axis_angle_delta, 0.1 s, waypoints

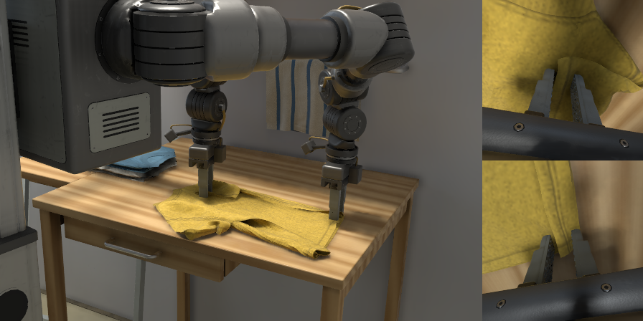R 582 -263 15, 0 0 -100, 98 18 0, 23. L 492 41 16, 0 0 -100, 93 37 0, 22. Base. Camera -528 -834 524, 76 57 -31, 61 -79 3

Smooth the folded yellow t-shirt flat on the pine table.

right position: 0.5 0.1 0.0; gripper: 1.2
left position: 0.4 0.3 -0.1; rotation: -0.10 0.16 -0.98 0.3; gripper: 1.4
base: 0.0 0.0 0.0
